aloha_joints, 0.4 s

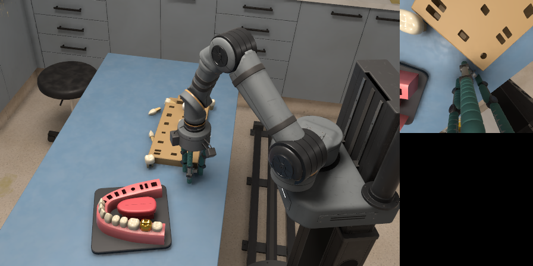R joints -52 106 47 112 -6 24 -41, 360 -163 868, 0 0 -100, -33 -94 0, 45. Torso joints 820. Base. Camera 505 818 1869, -13 -76 -64, -99 12 5
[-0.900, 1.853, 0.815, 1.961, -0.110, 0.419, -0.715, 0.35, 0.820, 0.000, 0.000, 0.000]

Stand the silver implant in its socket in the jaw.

[-0.898, 1.845, 0.679, 1.950, -0.154, 0.591, -0.756, 0.05, 0.819, 0.000, 0.000, 0.000]
